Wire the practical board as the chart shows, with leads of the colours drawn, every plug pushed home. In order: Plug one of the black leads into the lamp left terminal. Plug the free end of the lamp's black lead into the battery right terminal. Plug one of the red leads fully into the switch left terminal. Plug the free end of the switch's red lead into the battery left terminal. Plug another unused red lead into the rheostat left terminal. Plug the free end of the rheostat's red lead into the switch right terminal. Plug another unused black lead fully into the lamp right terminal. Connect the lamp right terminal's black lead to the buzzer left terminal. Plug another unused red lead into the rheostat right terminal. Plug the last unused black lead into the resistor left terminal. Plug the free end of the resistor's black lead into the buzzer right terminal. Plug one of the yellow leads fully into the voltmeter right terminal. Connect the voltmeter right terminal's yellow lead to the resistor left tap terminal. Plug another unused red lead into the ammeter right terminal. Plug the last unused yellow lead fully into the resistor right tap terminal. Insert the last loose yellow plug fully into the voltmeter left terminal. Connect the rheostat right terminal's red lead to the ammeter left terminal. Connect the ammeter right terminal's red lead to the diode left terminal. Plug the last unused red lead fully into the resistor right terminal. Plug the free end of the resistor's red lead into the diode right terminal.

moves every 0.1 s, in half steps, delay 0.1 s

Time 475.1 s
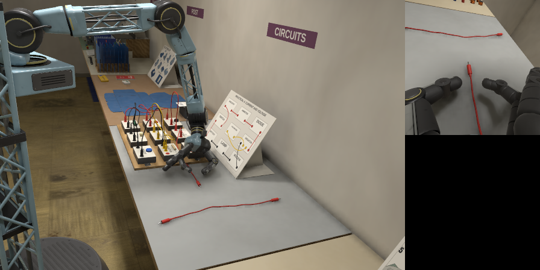C523 R506661547503556418402484485036t500468657i530622660m500527660r470625657e465516582

R504506480500502500500t500503501m500495500
R505504481t500505502
R505506481t500506501
R505506481500502500500
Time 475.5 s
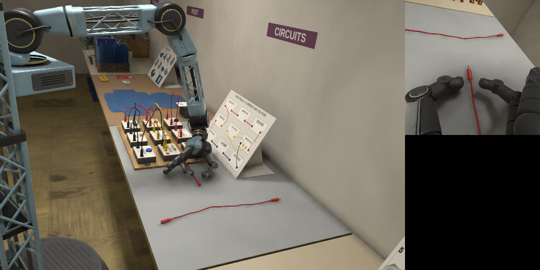C523 R506663543502556417402484486027t500472658i530622660m500522660r470625657e466517580

R504508483t500500499m500498499
R504510483t500503498i500500499m500492497r500496504
R502514488t500501500i500503497m500500501r500500501
R501516493t500502499i500503498m500497499r500499501
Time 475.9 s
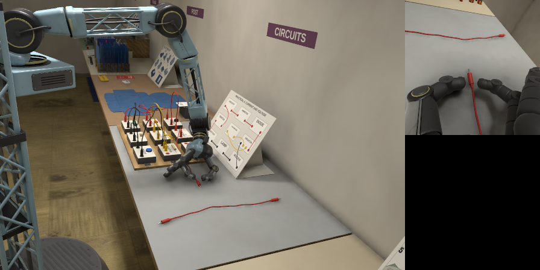C523 R507665540502556417402484487020t500475657i530619662m500518659r470623658e467519578

R500516497t500501501i500505496m500504502r500501499
R500512497i500504496m500503501r500502498
R498510499m500503501
hold
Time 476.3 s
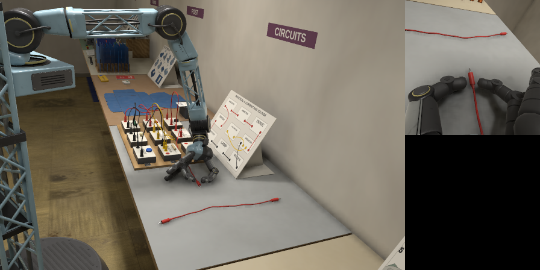C523 R508666539502557418402485487022t500477657i530624657m500521660r470622659e467521578

Rt500499501
hold
Rr500503497
R498508496t500498502
R498508493r500503496
Rr500504496
Rr500504495
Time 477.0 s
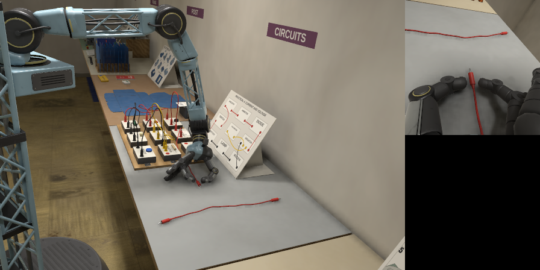C523 R508666539503557418402486486022t500476657i530625657m500522660r470623659e467520578

Rt500498502
Rr500504495
Rt500501501m500498500r500504496
Rt500505501m500495500r500503498
Rt500505500m500495500
Rt500505500m500495500
Rt500504500m500495500
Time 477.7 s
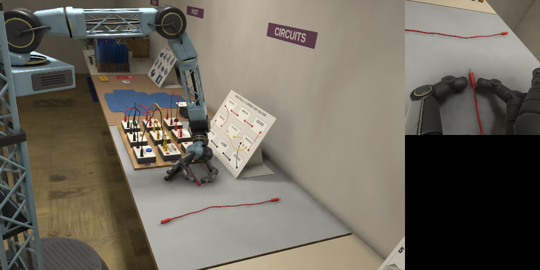C523 R508667539503557418402486487015t500479658i530625657m500517660r470624657e467520578

R494508495m500495500
Rt500504500m500495500
Rt500505500m500495500
Rm500495500
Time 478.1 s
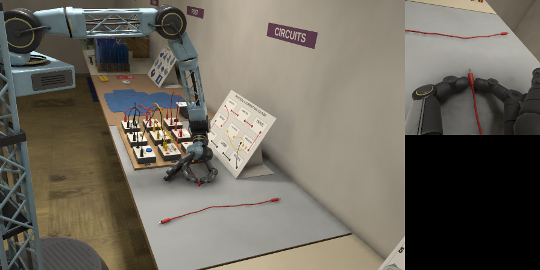C523 R508667539503557418402486487007t500482658i530625657m500512660r470625656e467520577

Rt500500499m500499499
Rt500506496i500496503m500490494r500496504
Rt500512492i500493506m500482487r500493506
Rt500516490i500492506m500476483r500493506
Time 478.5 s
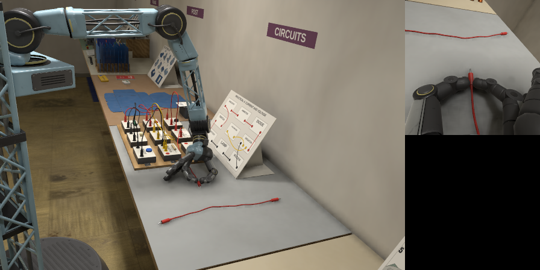C523 R508667539502557418402486487005t500482658i530622658m500510660r470624658e467520577

Ri500492506r500493506
Rt500517490i500492506m500475483r500492506
Ri500492505
R497508500499500502500i500492505r500492506
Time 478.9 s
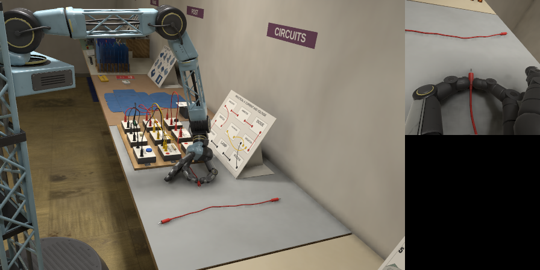C523 R508667539502557418402485487004t500482658i530613666m500510660r470620661e468521577

Ri500492505r500492506
R497500500i500492504
R497490500500500500500i500493504
R499470507505498497500t500518489i500493504r500492506
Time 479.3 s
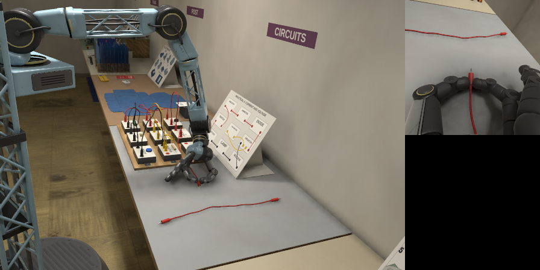C523 R507666539501557418402484487004t500483659i530603672m500510660r470617663e467520577

R497448516512496495500r500492505
R494432529522494492500t500516490i500494503m500477485r500492505e495396452
R492426538530494491500t500513492i500494503m500482489r500492505e500384406
R496424543539490493500t500513491i500496502m500481487r500492505e490376399
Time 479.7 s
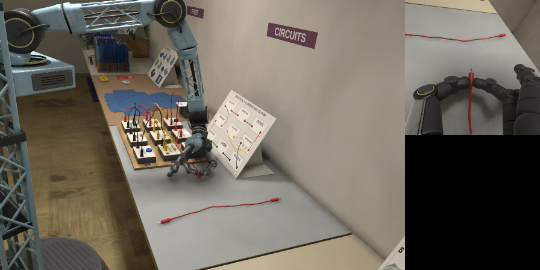C523 R506655543507566425402490483004t500483659i530596675m500510660r470607670e466500567

R498430550545486499500t500516489i500499501m500477484r500493504
R497436557549478507500t500517488m500475482
R498444558550472515500
R501452552549470519500r500498501
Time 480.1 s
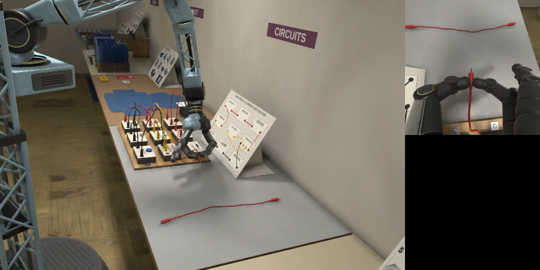C523 R506642555514586451405498468004t500483659i530594677m500510660r470599675e461477549

R503460549545470521500
R503464549541470523500
R503468549539470525500
R502470551540468527500
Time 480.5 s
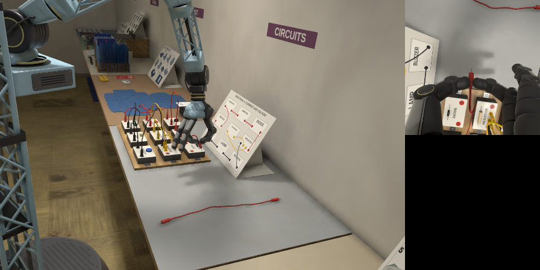C523 R506633566508598480415496447004t500483659i530594677m500510660r470598675e458472526

R498478558539466532500
R492486569539464535500
R485498578536462538500
R481508583533460538500
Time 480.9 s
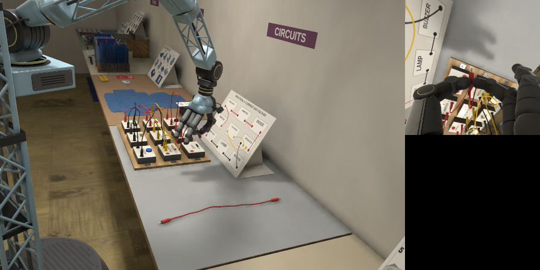C523 R504629580488599505432495427004t500483659i530594677m500510660r470598675e462487506

R476518586529460540500
R471528588527462540500
R467538584521466538500
R465552577516472534500
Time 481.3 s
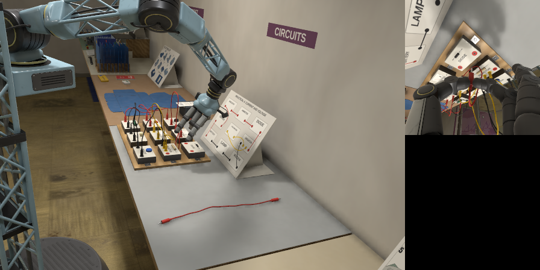C523 R499633597458590516457496410004t500483659i530594677m500510660r470598676e470514509

R468558564511478527500
R473560545508484519500
R480548527504492511500t500515490i500499500m500479486r500498500
R489534514t500513491i500498500m500483489
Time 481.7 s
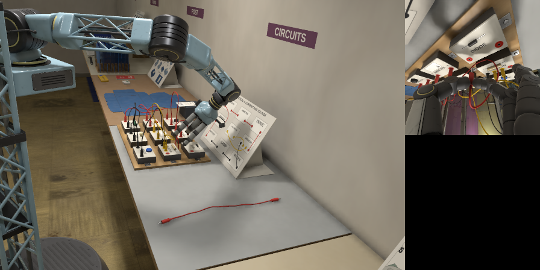C523 R492644609441580514472496404004t500483659i530594677m500510660r470598676e474533520

R496518505502498501500t500509494i500497501m500488493r500497501
Rt500510495i500499500m500486493r500497501
Ri500501500m500486492r500498501
R500498500i500502499
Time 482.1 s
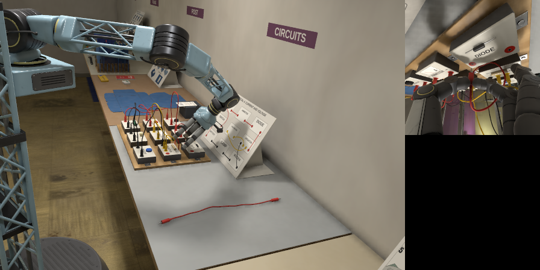C523 R491648610440578514473496404004t500483659i530592677m500510661r470594677e474535521

hold
hold
hold
hold
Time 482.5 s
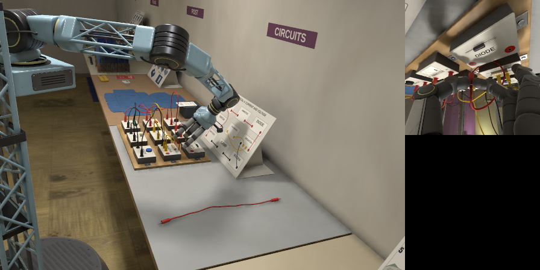C523 R491648610440579514473496404004t500483659i530594676m500510661r470593677e474535521

hold
hold
R505506497499502507500
R509510495499502514500
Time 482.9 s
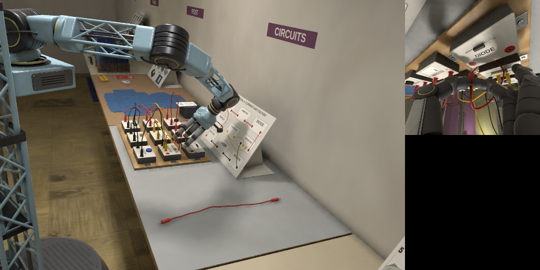C523 R491647610439578514473496404004t500483659i530594676m500510661r470593677e474536522

R508512496t500510494i500501500m500484491r500501499
R503508500m500486491
R497504500
Rr500501500
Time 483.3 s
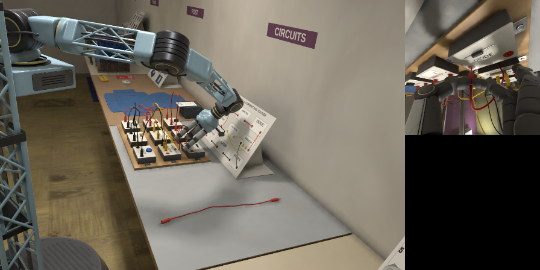C523 R493649609435575514472494404004t500483659i530595676m500510661r470594676e474540523

hold
R500498500
hold
hold
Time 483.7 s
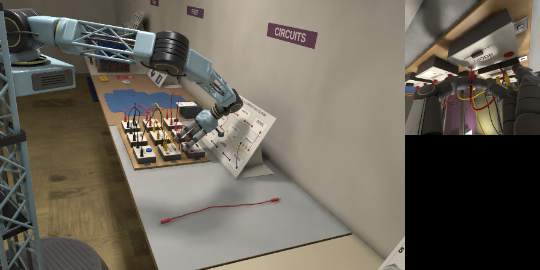C523 R493650610435575514472494404004t500483659i530595676m500510661r470595676e474540523

R500506500
R499512502
R497514500
R498510496499500502500m500484491
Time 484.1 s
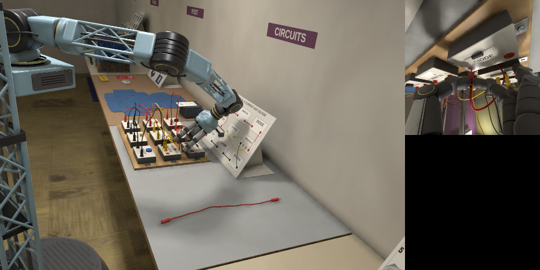C523 R493651610435575514472494404004t500483659i530595676m500510661r470595676e474541524

R498508496t500512493m500482489
Rt500514492m500480487
Rt500515490m500477484
Rt500517489m500475482
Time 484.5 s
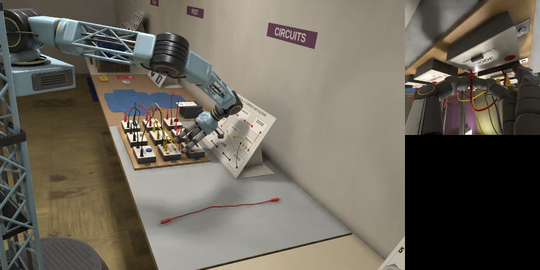C523 R492652609434574514472493404004t500483659i530595676m500510661r470595676e474542524

Rt500518488m500473480
R500504500
R498506499
R498512499
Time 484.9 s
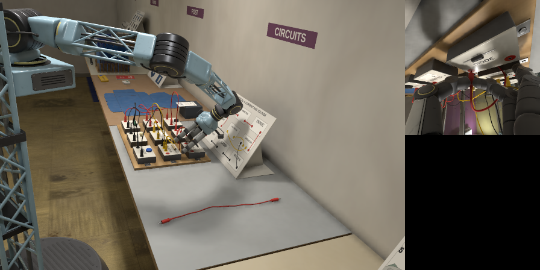C523 R492652609434574514472493404004t500483659i530595676m500510661r470595676e474542524

R498516499
R497518497500500500500
R497520497
R496520499
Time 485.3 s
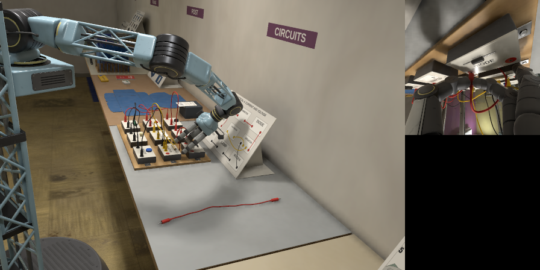C523 R493653610434574513473493404004t500484659i530595676m500510661r470595676e474543525

R494520498
hold
R494516498
hold
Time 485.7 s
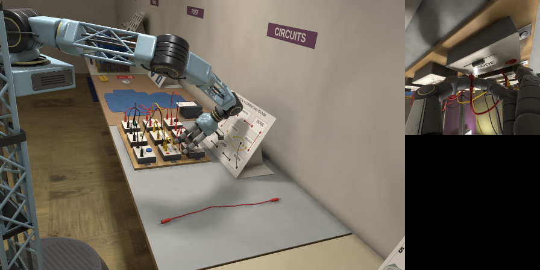C523 R493654610434574511474491404004t500484659i530595676m500511661r470595676e474543527

hold
R494510498t500516490i500502499m500475483r500503499
R494508498t500509494i500509496m500487491r500514492
R494506498t500501498i500517490m500501497r500524485
Rt500497499i500520488m500506499r500521486
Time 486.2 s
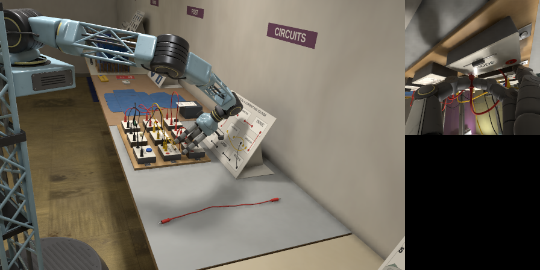C523 R493654610434575511474491404004t500484659i530598675m500511661r470607670e474543526

Ri500521487m500507499r500515489
Rt500496500i500514490r500509493
Rt500498500i500512490m500502500
R500498500i500507494r500504497
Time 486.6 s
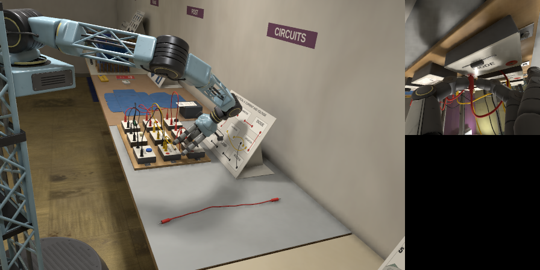C523 R492655609434574513473493404014t500480658i530621660m500517660r470623658e474544525

R497484500t500501500
R496472502
R493468502
R489476504
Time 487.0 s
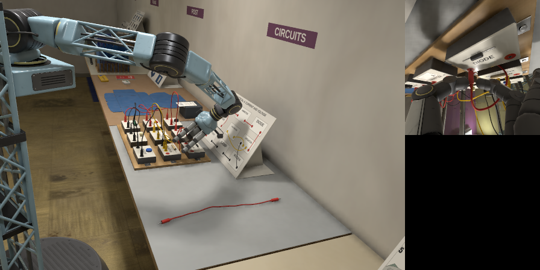C523 R491650609435574514472493404013t500481658i530625656m500517660r470625657e474540523

R493486502
hold
hold
hold
Rt500503500m500497500
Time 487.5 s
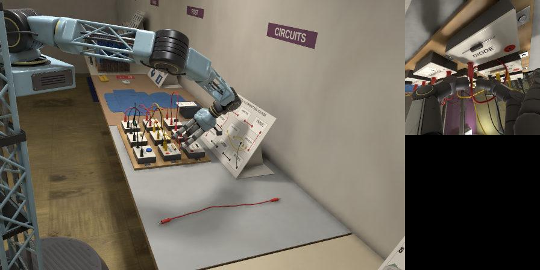C523 R490648610435574514472493404013t500481658i530625656m500517660r470625657e474539522

Rt500505500m500496500
Rm500496500
Rt500504500m500495500
Rt500504500m500496500
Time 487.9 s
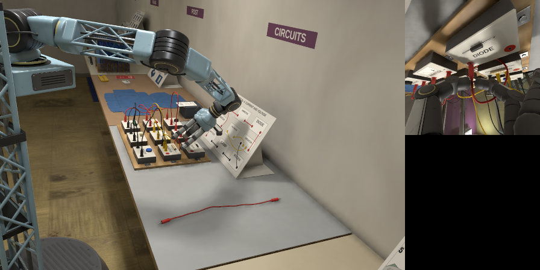C523 R490648610434574514472493404004t500486658i530625656m500513660r470625657e474539522

Rt500498500m500495500
Rm500495500
Rm500495500
Rm500495500
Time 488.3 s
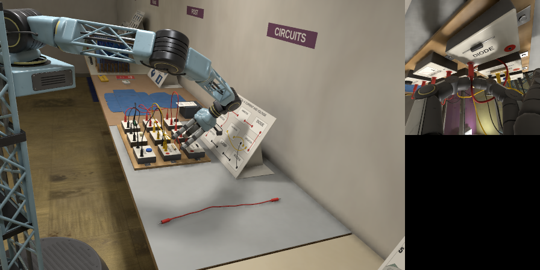C523 R490648610434574514472493404002t500484658i530625656m500509660r470625657e474539522

Rm500495500
Rt500504498i500499501m500495497r500499501
Rt500505498i500496504m500495497r500496503
Rt500506498i500495505r500495504
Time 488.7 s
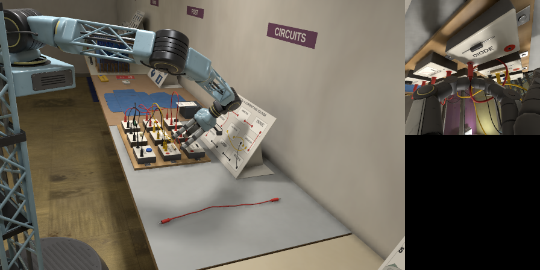C523 R490648610435574514472493404000t500483658i530624657m500507660r470624658e474539522

Rm500494496r500494505
R499504502m500493496r500494505
R500510503t500506497i500499501m500492495r500494505
R502518504i500499500m500491495
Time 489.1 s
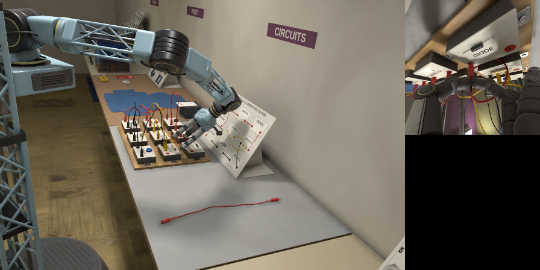C523 R490648610435574514472494404000t500484658i530619662m500508660r470616664e474539522

R500524503t500507497i500499500r500496502
R497526500t500507497i500499500m500489494r500497502
R496530499i500494504m500487494r500497502
hold
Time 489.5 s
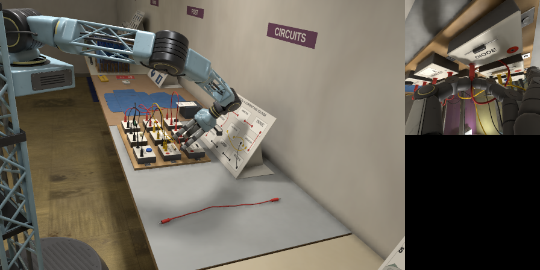C523 R490650611435574514472494404001t500485656i530616664m500510660r470612666e474540523

R498522499t500507498i500494504m500485493r500498502
Ri500496503r500498501
Rt500508497i500497502m500484492r500497502
hold
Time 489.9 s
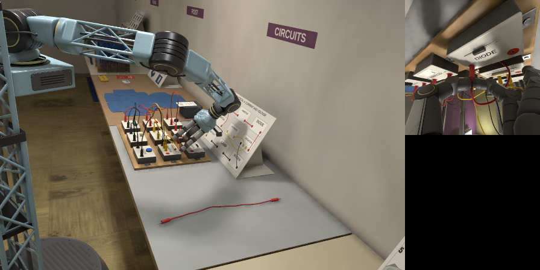C523 R490650611435575514472494404001t500486656i530610668m500510660r470609669e474540523

R498518499t500506499m500487495r500501499
R498510499t500493510i500507496m500504507r500507495
R498508499t500476517i500512491m500525515r500514490
R497508500t500468517i500514489m500536516r500513490
Rt500463515i500506495m500533510r500509492
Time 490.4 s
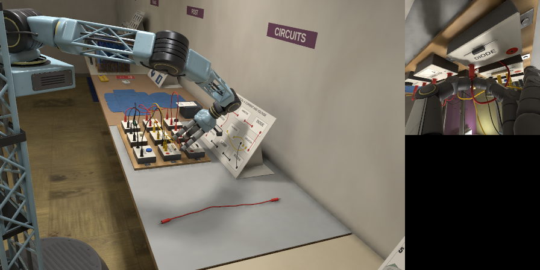C523 R491649610435575514472494404015t500484661i530618663m500522671r470619662e474540523

Ri500507494m500517503r500503497
Rt500490502r500505496
Rt500500499m500501500
R503498500t500503498r500504496
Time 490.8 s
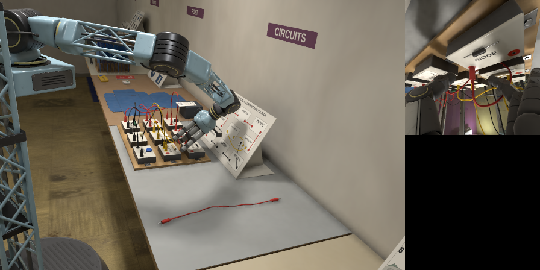C523 R490651610435574514472493404073t500450675i530624658m500546676r470623659e474541523

R507492498t500502499r500501499
R513482497
R521472497
R532464493500500497500
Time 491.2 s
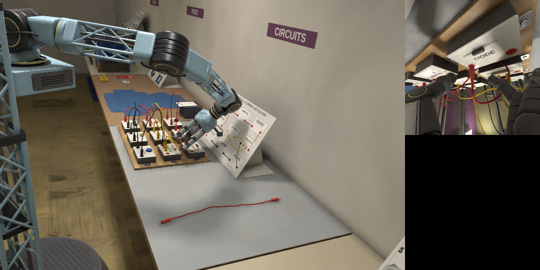C523 R492648610434574514472493404070t500452674i530625657m500546676r470625657e474539523

R540456483501498496500
R547456469500496490500
R554460454500494482500
R561464436499490473500
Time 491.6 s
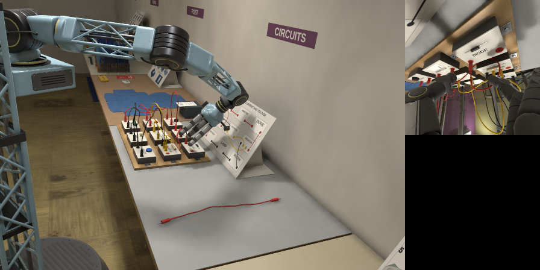C523 R501640605439578513474495404070t500452674i530625657m500546676r470625657e474531520

R565468419498488465500e488420451
R567472410496486458500
R565476409495484452500
R564484413494480448500
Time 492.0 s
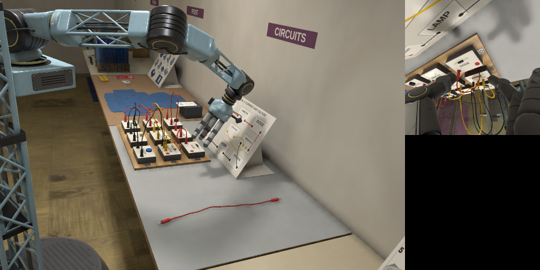C523 R515633588460592506482499402070t500452674i530625657m500546676r470625657e470514509

R563492414489480444500
R562498419486480442500
R561504420484478440500
R555506427483480445500
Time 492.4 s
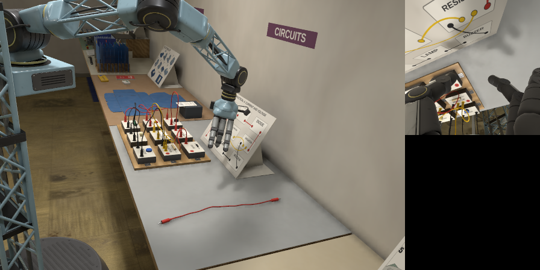C523 R529632570499600495497495400070t500452674i530625657m500546676r470625657e465497503

R548504439484484450500
R542504446484486456500e487438544
R539504449483486460500
R537506452485488464500
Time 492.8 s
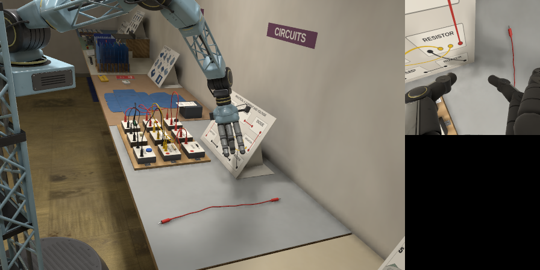C523 R540633556533593486506484402070t500452674i530625657m500546676r470625657e462485509

R535508454487488466500
R535508451487488466500
R539510447491486467500e503530459
R543514442497484469500e500546430
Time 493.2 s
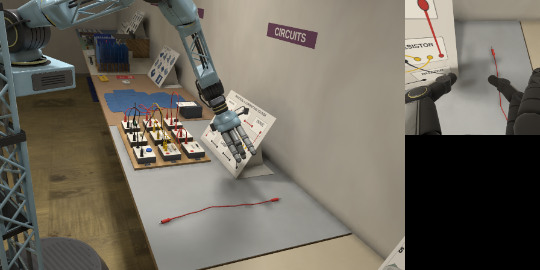C523 R548634546555582482510472405070t500452674i530625657m500546676r470625657e462486507

R546520434503484471500e494558407
R546524434509480474500
R546526432516476477500
R546530429519476480500
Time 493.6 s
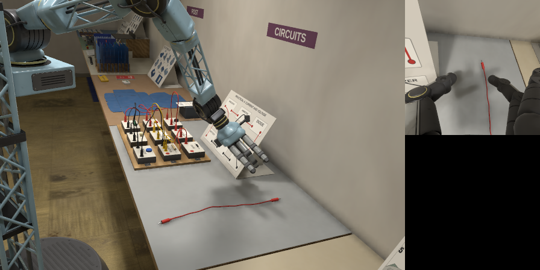C523 R558638533570571493518472406070t500452674i530625657m500546676r470625657e459499486

R542534431521476481500
R538536438520476482500
R532536446518480484500
R526536456516486487500
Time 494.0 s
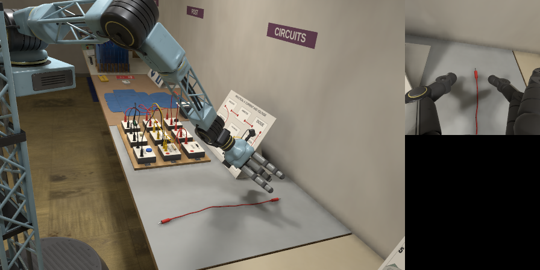C523 R567644519577562513531481407070t500452674i530625657m500546676r470625657e449520461

R514530473510492490500
R506520489
R501512498
hold
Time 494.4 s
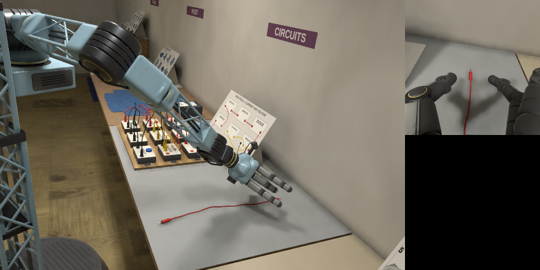C523 R570650515579557521535484408070t500452674i530625657m500546676r470625657e444532454

hold
hold
R502502501t500502497m500498497
R504506501500498500500t500506492m500494492
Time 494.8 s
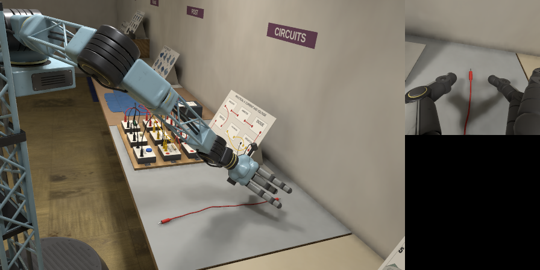C523 R570650514579557521535484408070t500453674i530625657m500546676r470625657e444533454

R509512502t500509487m500491487
R512516502t500510487m500490487
R513520506500498500500t500509490m500490491
R513520506t500506495m500490496
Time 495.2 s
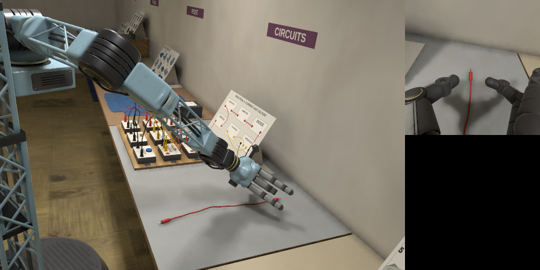C523 R572653515579557522536484408048t500463661i530625657m500534662r470625657e445537455

R515520504500498500500m500490499
R515520504t500502500m500495500
R515520504500498500500t500503501m500495500
R515520504t500505502m500496500
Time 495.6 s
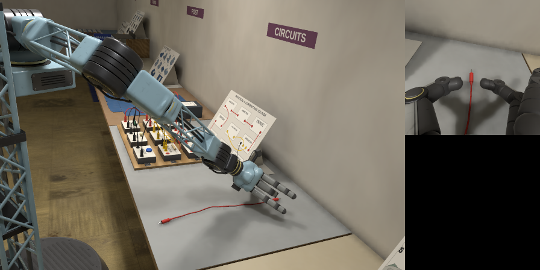C523 R575657516579557523538485409033t500468656i530625657m500524660r470625657e446542457

R513520503t500506501
R515520504500498500500
R515520504t500504500
R512522505t500504500
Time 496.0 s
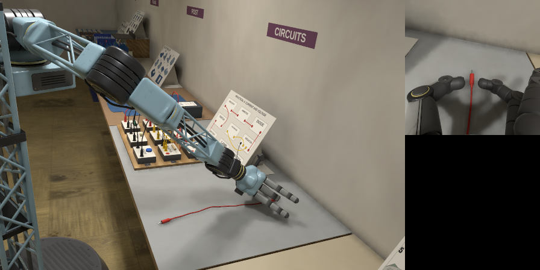C523 R578662517578557524539485409024t500474658i530625657m500521660r470625657e447547459

R507524504500498497500t500500499i500499500m500497499r500499501
R506522502t500504497i500497503m500491496r500496504
R503520500500500500500t500499500i500500499m500499500r500500499
R503514500t500501501m500503501r500501499
